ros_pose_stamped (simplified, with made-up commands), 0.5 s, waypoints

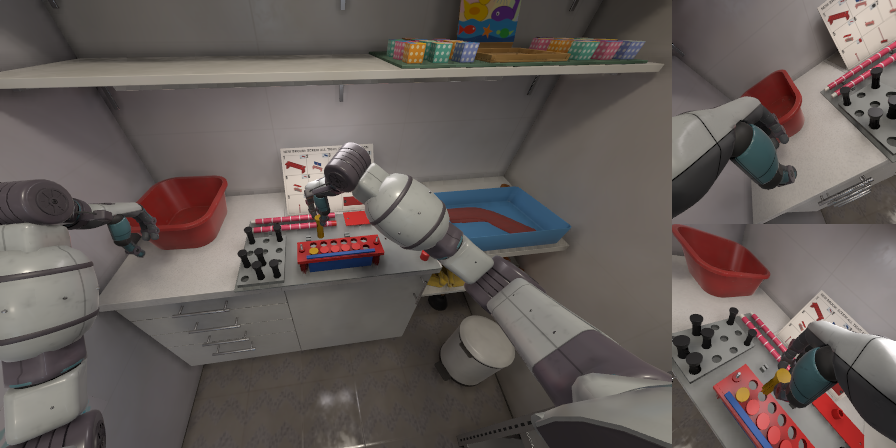R 664 -36 1088, 1 0 -100, 93 37 1, 21, tips 21 37 153, 31 82 155, 6 76 154. L 616 459 1093, -1 0 -100, -100 1 1, 43, tips 21 -26 153, 30 -89 155, 6 -90 154. Base. Head -8 42. Camera 117 -12 1551, 74 -10 -67, -14 -99 0
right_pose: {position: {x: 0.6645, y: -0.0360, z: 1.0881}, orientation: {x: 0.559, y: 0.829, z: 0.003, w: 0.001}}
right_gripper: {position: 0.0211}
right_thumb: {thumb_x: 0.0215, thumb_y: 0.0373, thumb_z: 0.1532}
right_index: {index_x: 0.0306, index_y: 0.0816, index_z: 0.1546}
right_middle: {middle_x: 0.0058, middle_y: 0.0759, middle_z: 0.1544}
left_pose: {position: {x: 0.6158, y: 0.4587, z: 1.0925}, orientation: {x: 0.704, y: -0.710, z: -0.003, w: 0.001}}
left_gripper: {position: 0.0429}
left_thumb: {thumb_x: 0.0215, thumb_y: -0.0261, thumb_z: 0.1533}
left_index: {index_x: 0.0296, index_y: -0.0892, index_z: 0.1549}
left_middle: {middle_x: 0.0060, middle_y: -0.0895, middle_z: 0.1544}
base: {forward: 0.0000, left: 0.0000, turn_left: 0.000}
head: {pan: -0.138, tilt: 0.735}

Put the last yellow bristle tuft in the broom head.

right_pose: {position: {x: 0.6366, y: -0.1768, z: 1.0772}, orientation: {x: 0.632, y: 0.775, z: -0.001, w: -0.001}}
right_gripper: {position: 0.0066}
right_thumb: {thumb_x: 0.0226, thumb_y: 0.0522, thumb_z: 0.1492}
right_index: {index_x: 0.0300, index_y: 0.0707, index_z: 0.1515}
right_middle: {middle_x: 0.0055, middle_y: 0.0726, middle_z: 0.1526}
left_pose: {position: {x: 0.6156, y: 0.4589, z: 1.0915}, orientation: {x: 0.704, y: -0.710, z: -0.004, w: 0.001}}
left_thumb: {thumb_x: 0.0216, thumb_y: -0.0260, thumb_z: 0.1533}
left_index: {index_x: 0.0296, index_y: -0.0894, index_z: 0.1550}
left_middle: {middle_x: 0.0060, middle_y: -0.0895, middle_z: 0.1545}
base: {forward: -0.0001, left: 0.0000, turn_left: 0.000}
